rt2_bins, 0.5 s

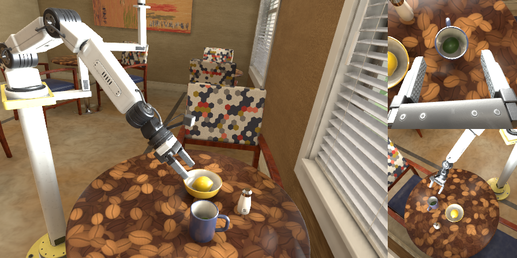R 762 286 956, 62 42 -67, 66 -73 16, 68. Camera 1173 -41 1308, -70 58 -41, 61 79 7

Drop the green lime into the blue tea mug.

0 127 127 129 128 128 128 0
